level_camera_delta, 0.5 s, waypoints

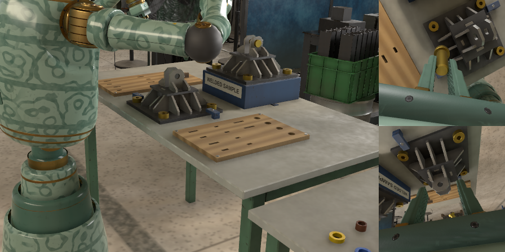R 23 318 1496, -27 83 49, -89 -1 -46, 48. L -136 309 1791, 43 90 -6, -11 -1 -99, 19. Base. Camera 1376, 1 35 94, 100 -2 0

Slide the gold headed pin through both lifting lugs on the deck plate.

R462476552521493511500 L547491396484573466481 B500500501
